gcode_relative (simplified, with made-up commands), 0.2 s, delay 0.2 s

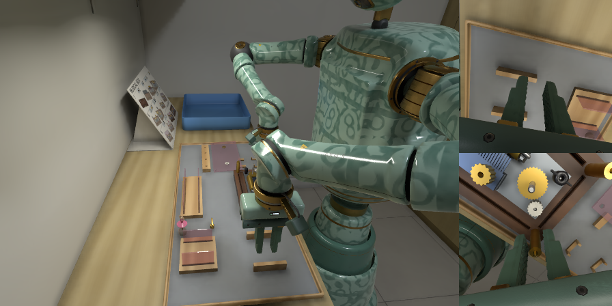R 298 -99 57, 1 1 -100, 77 -64 0, 20. L 397 327 135, -1 1 -100, 100 -1 -1, 20. Base. Camera 528 704 570, -11 -86 -49, -99 11 3

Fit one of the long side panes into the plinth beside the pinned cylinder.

T1 G91 G1 X10.0 Y4.3 Z36.9 A0.0 B0.0 C2.0 S19.8
